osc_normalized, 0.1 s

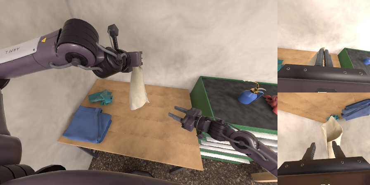R 466 -132 1094, 54 76 -36, -81 58 0, 50. L 548 87 1355, 88 -22 -41, -14 -97 22, 4. Base. Head 9 49. Camera 132 11 1605, 65 10 -75, 15 -99 0

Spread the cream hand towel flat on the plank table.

[0.000, 0.000, 0.000, 0.000, 0.000, 0.000, 0.10, 0.000, 0.000, 0.000, 0.000, 0.000, 0.000, 1.00, 0.000, 0.000, 0.000, 0.000, 0.000]
